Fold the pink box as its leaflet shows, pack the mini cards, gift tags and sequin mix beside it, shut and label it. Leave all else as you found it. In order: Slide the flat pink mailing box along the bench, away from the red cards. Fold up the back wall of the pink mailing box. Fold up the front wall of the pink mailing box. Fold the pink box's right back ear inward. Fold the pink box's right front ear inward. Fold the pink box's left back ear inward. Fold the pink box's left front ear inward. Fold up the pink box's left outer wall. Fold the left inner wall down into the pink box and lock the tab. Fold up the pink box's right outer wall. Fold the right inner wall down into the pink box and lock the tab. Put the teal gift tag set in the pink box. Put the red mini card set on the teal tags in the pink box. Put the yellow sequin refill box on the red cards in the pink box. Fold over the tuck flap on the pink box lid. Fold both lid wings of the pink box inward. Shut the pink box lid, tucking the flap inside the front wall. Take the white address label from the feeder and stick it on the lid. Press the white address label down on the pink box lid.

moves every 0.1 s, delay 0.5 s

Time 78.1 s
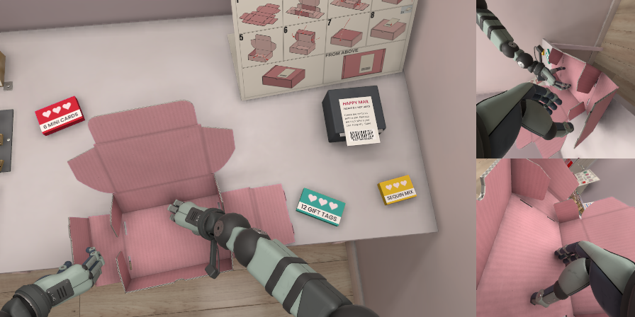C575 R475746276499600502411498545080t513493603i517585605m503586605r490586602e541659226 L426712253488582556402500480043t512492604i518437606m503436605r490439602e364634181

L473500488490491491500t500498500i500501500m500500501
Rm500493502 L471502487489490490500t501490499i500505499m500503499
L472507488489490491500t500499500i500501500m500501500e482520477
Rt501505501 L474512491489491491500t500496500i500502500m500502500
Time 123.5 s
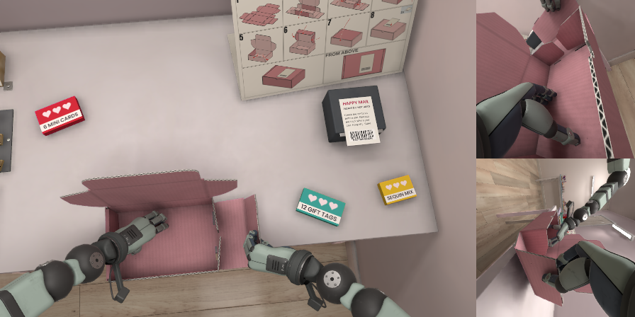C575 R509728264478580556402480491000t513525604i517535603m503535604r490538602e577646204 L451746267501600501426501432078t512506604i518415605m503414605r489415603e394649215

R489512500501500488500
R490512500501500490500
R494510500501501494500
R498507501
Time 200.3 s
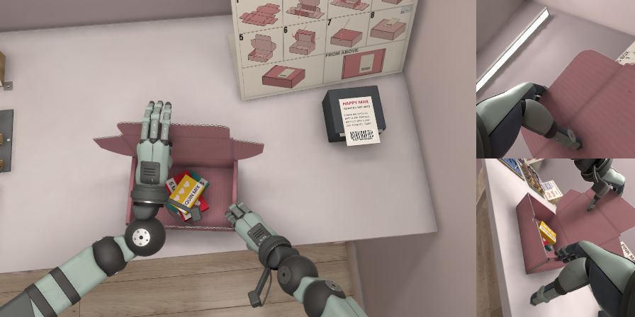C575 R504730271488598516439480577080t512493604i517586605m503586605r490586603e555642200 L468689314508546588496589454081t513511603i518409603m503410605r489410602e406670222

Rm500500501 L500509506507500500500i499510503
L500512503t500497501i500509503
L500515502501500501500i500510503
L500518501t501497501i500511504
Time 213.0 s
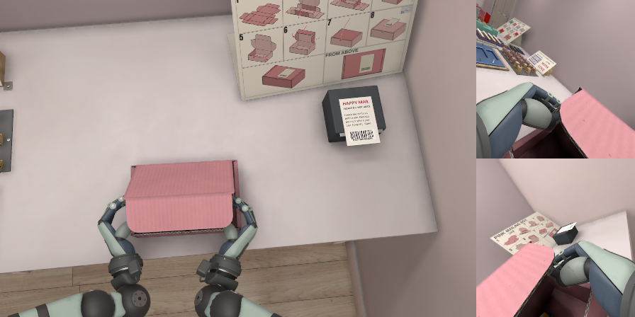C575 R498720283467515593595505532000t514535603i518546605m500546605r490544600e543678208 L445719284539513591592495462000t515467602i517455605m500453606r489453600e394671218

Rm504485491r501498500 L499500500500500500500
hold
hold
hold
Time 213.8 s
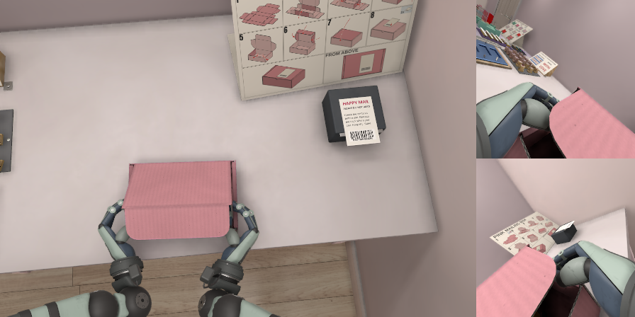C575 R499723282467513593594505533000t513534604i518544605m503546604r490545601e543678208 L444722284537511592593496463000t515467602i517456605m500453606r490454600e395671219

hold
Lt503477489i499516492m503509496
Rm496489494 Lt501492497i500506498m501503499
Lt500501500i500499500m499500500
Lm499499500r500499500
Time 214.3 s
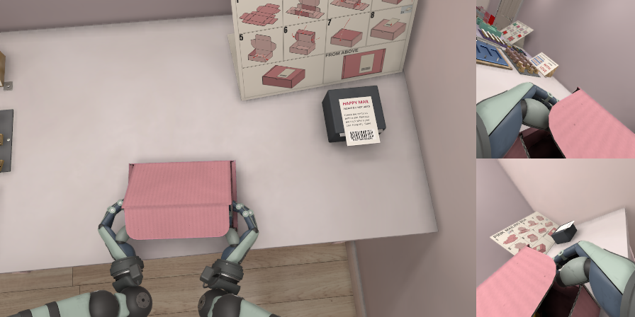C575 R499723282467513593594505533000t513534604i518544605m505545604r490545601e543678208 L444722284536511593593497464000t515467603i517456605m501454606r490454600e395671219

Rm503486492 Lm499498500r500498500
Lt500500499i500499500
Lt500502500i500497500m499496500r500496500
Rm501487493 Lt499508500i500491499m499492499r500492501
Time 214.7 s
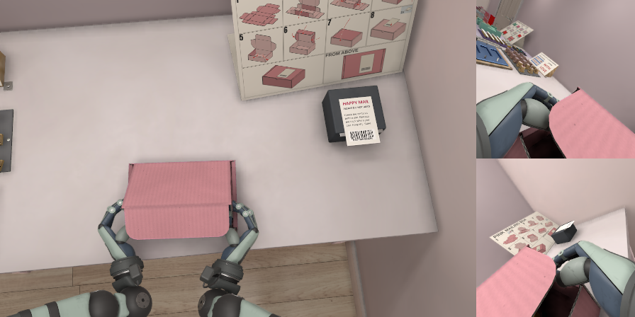C575 R499723282467513593594505533000t513534604i518543605m503545604r489545601e543678208 L444722284537511592593497464001t515468603i518455605m501454606r490454600e395671219

Lt499512501i500486499m501490499r500492501
Lt498512502i500488500m502491500r500489502
Rm499489494 Lt499507501m502493500
Lt499502501i500498501
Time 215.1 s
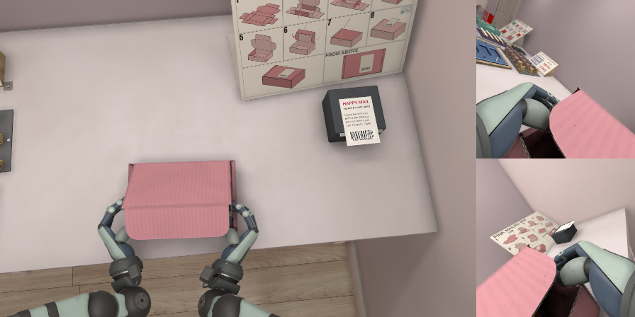C575 R499723282467513593594505533000t513534604i518543604m504545604r489544601e543678208 L444722283537511592593496463004t515470603i518453605m500452606r490453600e395671219

Lm501498500
Rm503487492
Lm501500500
hold
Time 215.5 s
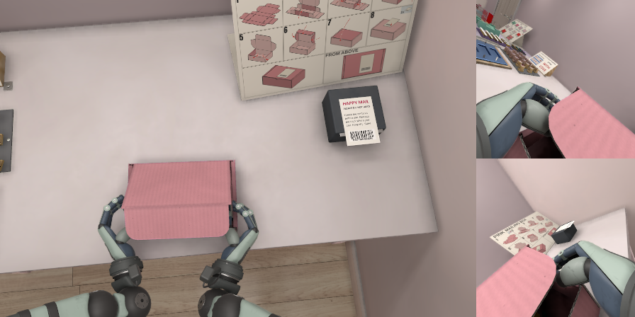C575 R499723282467513593594505533000t513533604i518543604m505545604r489544601e543678208 L444722284538511592593496463027t513481604i518440605m501442605r490442602e395671219

Rm500489494r501496498
hold
hold
hold
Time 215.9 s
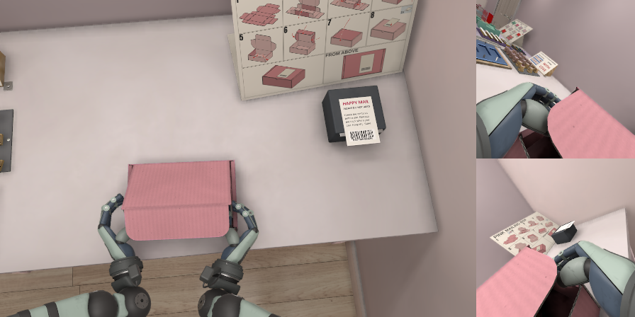C575 R499723282467513593594505533000t513533604i518543604m503545604r489544601e543678209 L444722284538511592593496463030t513482605i518439606m503439605r490439602e395671219

L500500499
L500503496499502500500
L499505491498504499500
L500503482
L501502474
L501501471
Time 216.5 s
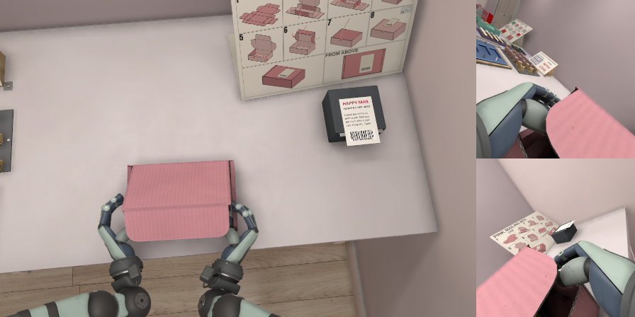C575 R499723282466513593594505533000t513533604i518543604m505545604r490544600e543678209 L444722284538511592593496463030t513482605i518439606m503439605r490439602e395671219

L500501472
L498500479
L493499486
L479498490
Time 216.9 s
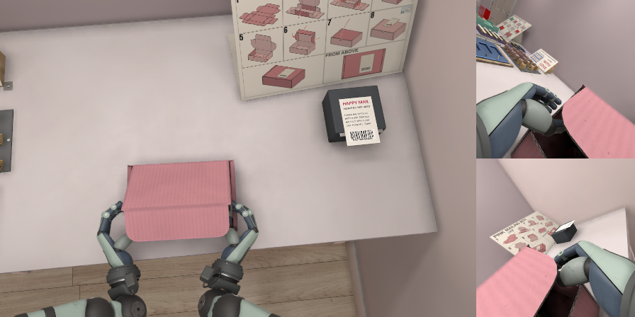C575 R499723282466513593594505533000t513533604i518543604m505545604r490544600e543678208 L444723277541513590591495459030t513482605i518439606m503439605r490439602e395669218

L469496491t500502500i500499500m500499500r500499500
L478490495t500505500i500495500m500495500r500495500
L493486498t500508500i500492500m500492500r500492500
Rt504531482m499490495r501495498 L502484499498502503500t500511500i500490500m500490500r500490500
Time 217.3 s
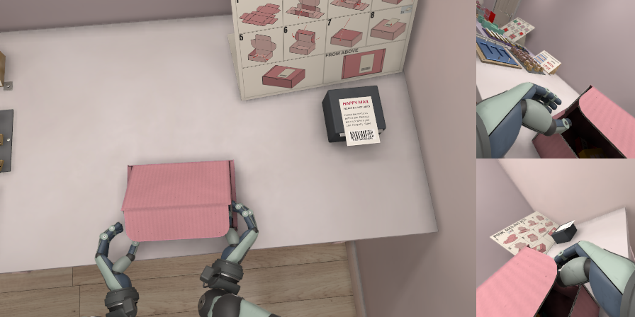C575 R499723282466513593594505533000t513533604i518543604m505545604r490544600e543678209 L442724268541513590591495459030t513482605i518439606m503439605r490439602e393668218

L504483500497504505500t500512500i500489500m500489500r500489500
L504481501495507509500t500510500i500491500m500491500r500491500
L504480502493509512500
L504480503492511513500
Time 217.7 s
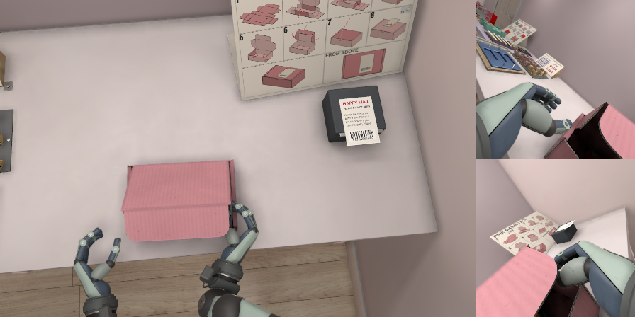C575 R499723282466513593594505533000t513533604i518543604m505545604r490544600e543678209 L434720266541513590591495459038t513486605i518435606m503435605r490435602e389661215

L504481503492511513500
L504485502494509511500
L504489501495506508500
L505490501496505507500
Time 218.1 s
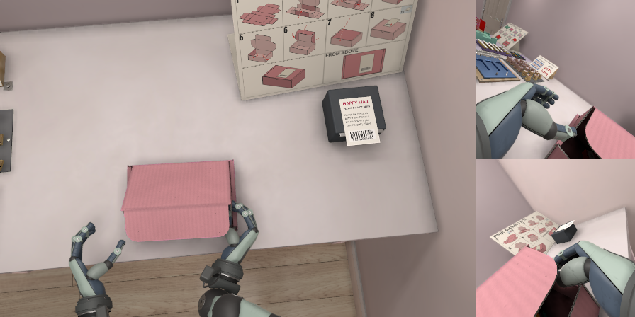C575 R499723282466513593594505533000t513533604i518543604m505544604r490544601e543678209 L435713266547525585587503451061t513498605i518424606m503424605r490423602e382655210

L502491501496505507500e484535488
L505487502496507508500e494527496
L504486502495507509500e501514503
L505484502494508510500e505498506
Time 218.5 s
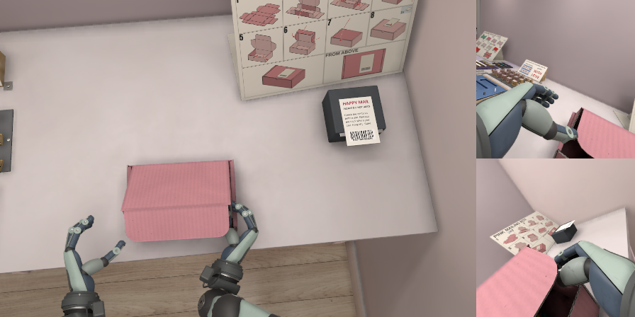C575 R499723282466513593594505533000t513533604i518543604m505544604r490544601e543678209 L437707267553540575579511439063t513499605i518423606m503423605r490423602e372657202

L506482503493509512500e507488507
L508481503492510514500e509484508
Rt505531482r500494497 L510482503492511514500
L513484504492511514500
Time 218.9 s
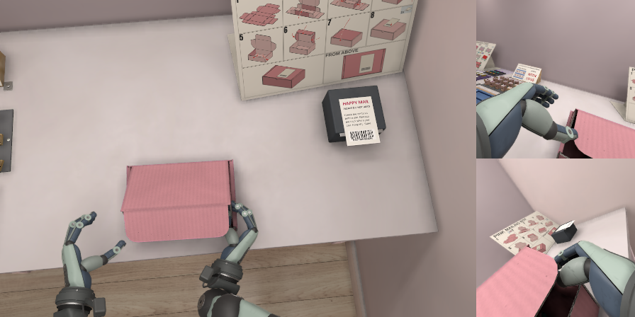C575 R499723282466513593594505533000t513533604i518543604m505544604r490544601e543678209 L438703268554551567571515431063t513499605i518423606m503423605r490423602e368668199

L516488505492511514500
L519492506492511514500e520480513
L520497506492511514500e521479512
L521500506492511514500e523479512
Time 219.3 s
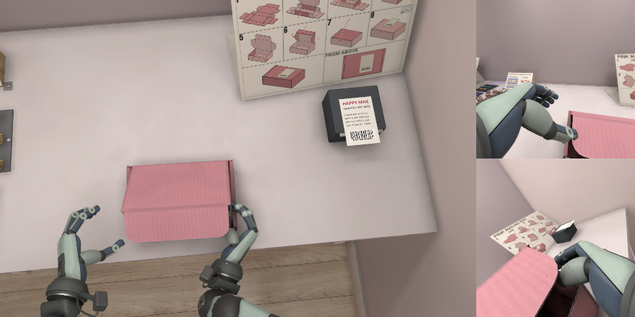C575 R499723282466513593594505533000t513533604i518543604m505544604r490544601e542677209 L441697269551568552557519420063t513499605i518423606m503423605r490423602e371662202

L521502506492511514500e525480512
L520503506493511514500
L520503506492511514500
Ri498482490r501494496 L520504506492511514500e532483510
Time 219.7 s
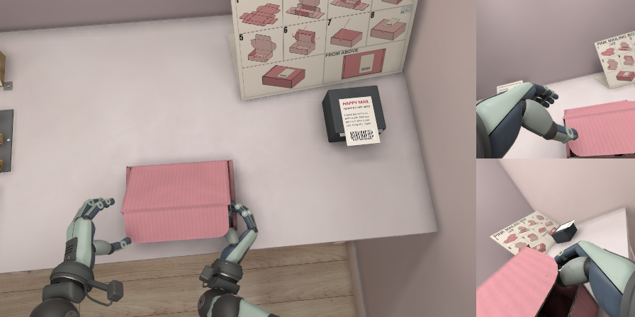C575 R498723282466513593594505533000t514533604i518543604m505544604r489544600e542678209 L447694271544581538541519411063t513499605i518423606m503423605r490423602e376656206

L521505505492511514500
L521504505493511514500
L521505505492511514500
L520505504492510513500e539488505
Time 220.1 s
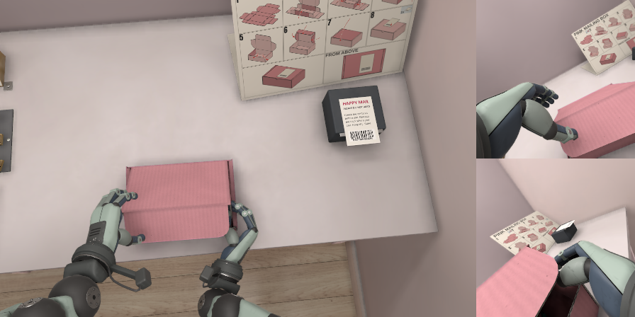C575 R498723282466513593594505533000t514533604i518543604m505544604r489544600e542678209 L455696274531593521522515404063t513499605i518423606m503423605r490423602e386648211

L519505504494508510500e535490503
L517504504497505506500
L515505503499502503500
L512506502
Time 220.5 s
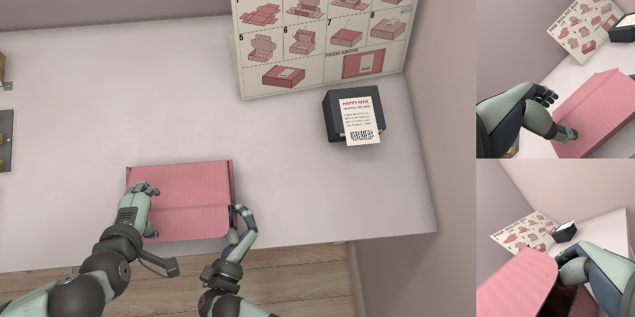C575 R499723282466513593594505533000t514533604i518543604m505544604r489543600e543678209 L464698276510599504501504400063t513499605i518423606m503423605r490423602e404641216

L507510501
L503515500
L500518498
L500517498
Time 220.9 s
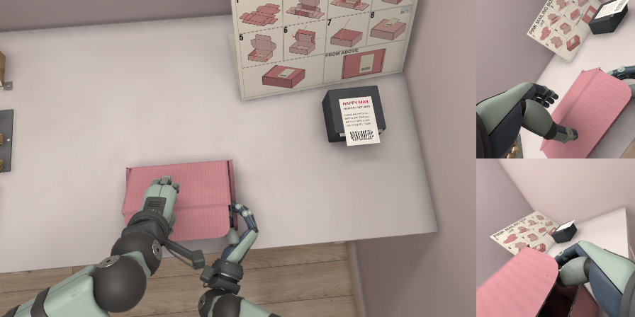C575 R499723282466513593594505533000t514533604i518543604m505544604r489543600e543678209 L471701278500600497493497400063t513499605i518423606m503423605r490423602e416638217

L500510499
hold
hold
hold
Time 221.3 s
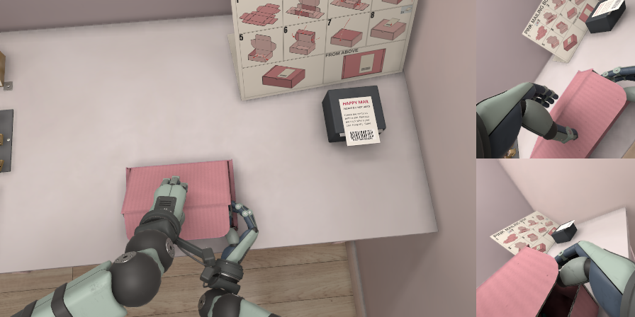C575 R499723282466513593594505533000t514533604i518543604m505544604r489543599e543678209 L473707278500600497493497400063t513499605i518423606m503423605r490423602e418641218

hold
hold
L499500499
hold
L499500499
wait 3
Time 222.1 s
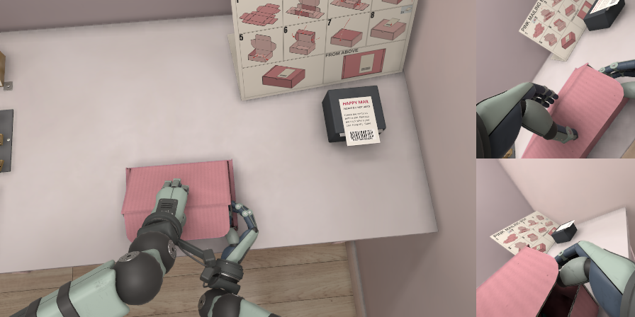C575 R499723282466513593594505533000t514533604i518543604m505544604r489543599e543678209 L473709278500600498493498400063t513499605i518423606m503423605r490423602e418642219

Re505501499
Re509502499
Re510503497
hold
R500499499e507503498
Re507505497 Lt499499499
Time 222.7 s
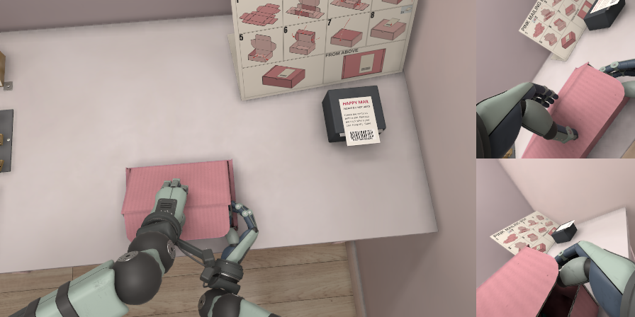C575 R499723282466513593594505534000t514533604i518543604m505544604r489543599e543678208 L473710278500600498493498400063t513499605i518423606m503423605r490423602e418642219

hold
Re502506498
Lt500499500
Re500511498
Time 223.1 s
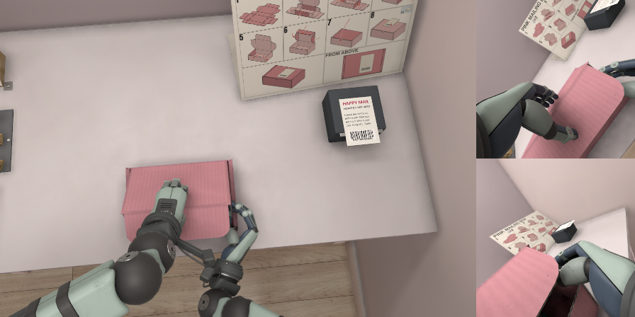C575 R499723282466513593594505533000t514533604i518543604m505544604r489543599e547679207 L473710278500600497493497400064t513499605i518423606m503423605r490423602e418642219

hold
Re498513498
R500499499e496517498
Re496518497 Lt500500501
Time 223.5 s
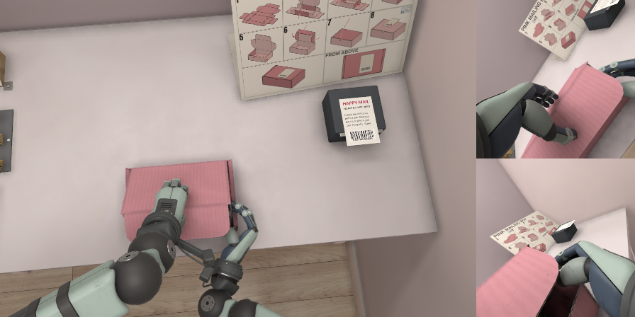C575 R499723282466513593594505533000t514533604i518543604m505544604r489543599e548681207 L473710278500600498493498400063t512499604i518423606m503423605r490423602e418642219

R500499499501500500500e494517497
Re494521495 Lt501500501
Re495525493
Re496527491
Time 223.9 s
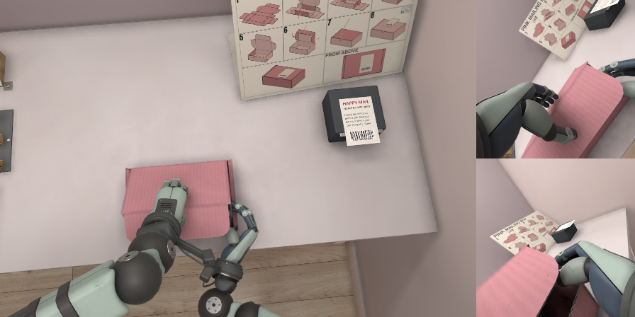C575 R499723282466514593594505533000t514533604i518543604m505544604r489543599e547686206 L473710278500600498493498400063t512498604i518423606m503423605r490423602e418642219

Re496529489
R501499498e497523490
Rt503532481r502494497
Lt500500499
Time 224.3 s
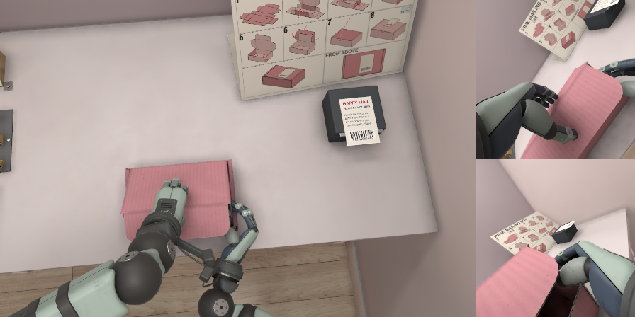C575 R499723282466513593594505533000t514533604i518543604m505544604r489543599e545693205 L473710278500600497493497400063t513499605i518423606m503423605r490423602e418642219

hold
Rr501496498
Rt502525487i499486493m499492496r500497499 Lt499499500
Rt501509497i500495498m499498499r500499500
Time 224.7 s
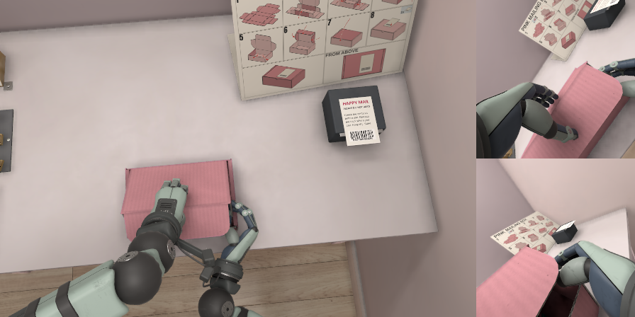C575 R499723282466513593594505533000t514533604i518543604m505544604r489543599e543701202 L473709278500600498493498400063t513499605i518423606m503423605r490423602e418642219

Rt500499500i501500500m500501500r499500500
Ri501501500r500501500
Ri500501500m501501500
Rt500500499i500501500m501501500r500502500
Rt500498500i500503500m501503500r500503500
Rt500494500i500509500m500507501r500508501
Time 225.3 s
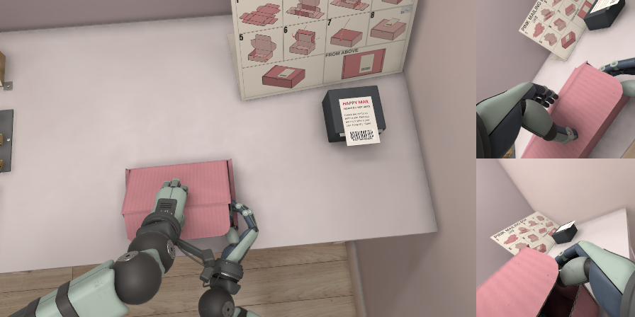C575 R499723282466513593594505533000t513533604i517543604m504544604r491543599e543701202 L473710278500600498493498400063t513499604i518423606m503423605r490423602e418642219

Rt499490500i500512500m499511501r500510502
Rt499489500i500513501m498513501r500511502
Rm498508500r499511502
Rt500496500m499504500r499507501
Rr499503500 Lt500499501
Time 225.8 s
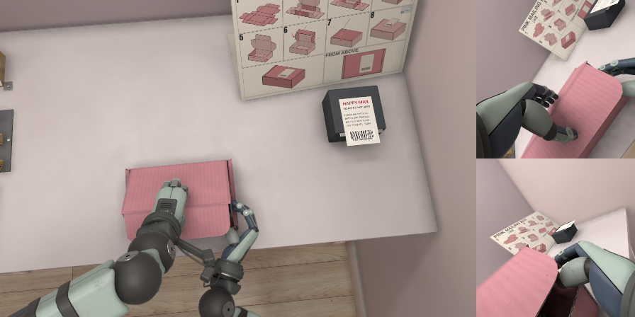C575 R499723282466513593594505533004t514529604i518546605m506547604r490546599e543701202 L473710278500600498493498400063t513499604i518423606m503423605r490423602e418642219

Rm500501500
hold
hold
hold
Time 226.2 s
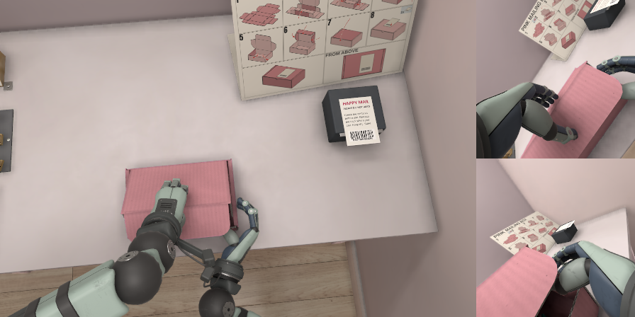C575 R499723282466513593594505533027t513519604i518559605m504559605r490558602e543701202 L473710278500600498493498400063t513499604i518423606m503423605r490423602e418642219

hold
Lt500500499
hold
hold
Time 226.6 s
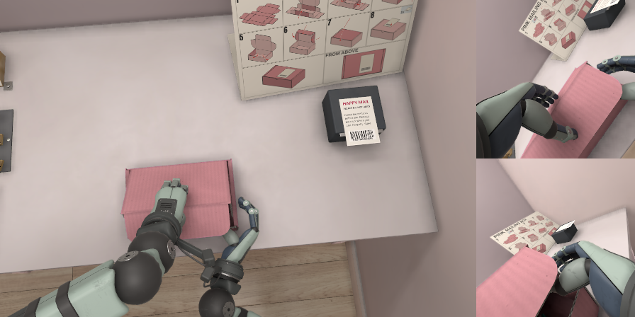C575 R499723282466513593594505533030t513518604i518560606m504561605r489561602e543701202 L473710278500600497493497400063t513499605i518423606m503423605r490423602e418642219

R502499496
R505499492e505494502
R504500486e502485506
R501500481e494474512
R499500478500499501500e487460516
R502500478500500500500e484456515
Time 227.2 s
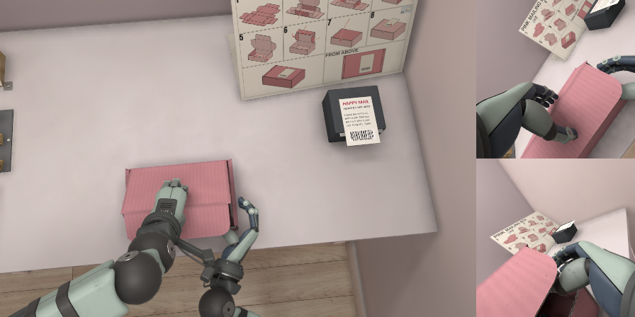C575 R499723282466513593594505534030t513518604i518560606m504561605r489561602e543701202 L473710278500600498493498400063t513499604i518423606m503423605r490423602e418642219

R506500482e488467509
R510500487e498482503
R523498491e515486499
R533496494500499499500t500498500i500502500m500502500r500502500e529486496 Lt499500501
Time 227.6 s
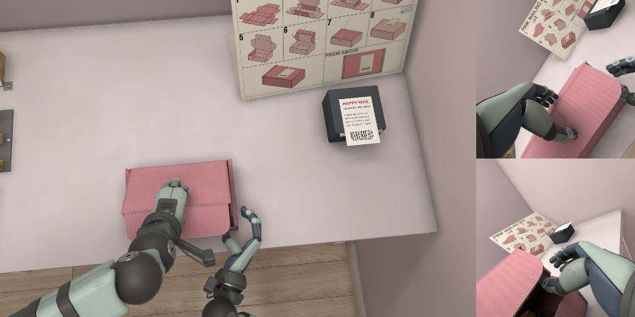C575 R500724276466513593594506534030t513518604i518560606m504561605r489561602e542694205 L473710278500600498493498400063t513499604i518423606m503423605r490423602e418642219

R525498498501495494500t500495500i500506500m500506500r500506500e529489494
R511501502503490489500t500494500i500507500m500507500r500507500e516494497
R503502504503487487500e509499499 Lt500499500
R501502504503487486500t500497500e508500498 Lt501496500i500501500m500502500r500502500e501502501
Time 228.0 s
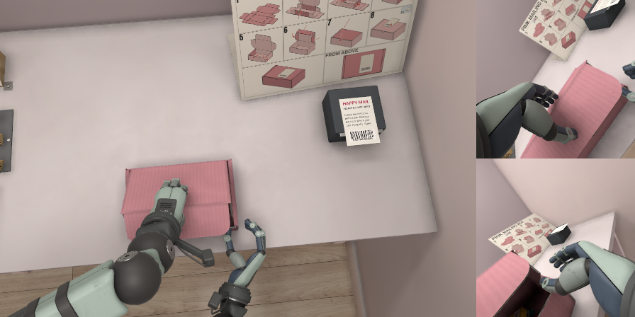C575 R505723270466513593594505534030t513518604i518560606m504561605r489561602e539676209 L472710278500600498493498400063t513499604i518423606m503423605r490423602e418642219

R502502504503487486500 Lt501494500i500503500r500505500
R502502504504487486500 Lt501494500m500503500r500504500
R504501504504487486500 Lt500495500i500505500m500503500r500505500
R503502504503487486500 Lt500495500m500503500r500504500
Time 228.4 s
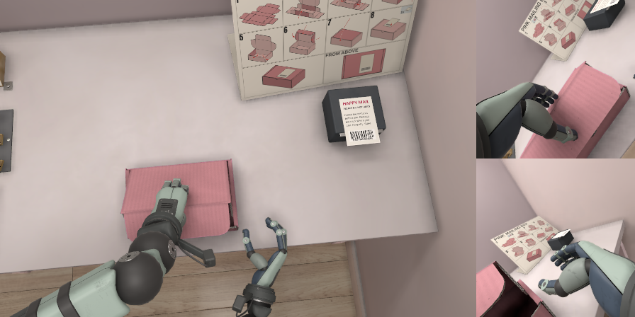C575 R512723271456515589589492545042t512513604i518567606m504567605r489567602e546672208 L473710278500600497493497400064t512499605i518423606m503423605r490423602e418642219

R503501505503487486500 Li500505500m500503500r500504500
R503500505503487487500 Lm500503500r500503500
R502500506503487487500 Lt500498500
R502500506504488486500 Lt499500500i500502500
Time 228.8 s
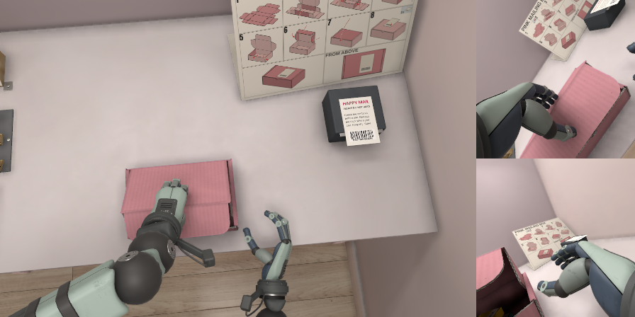C575 R513725274444522580575472560044t512511604i518567606m504568605r489568602e547670208 L473709278500600498493498400057t513495605i518424605m503426605r490427602e418643219

R501500506504487486500 Lr500501500
R500500505503487486500 Lt500501500i500501500m500501500
R499500505503487486500 Lt500501500
R499500506504487486500 Lt500501500
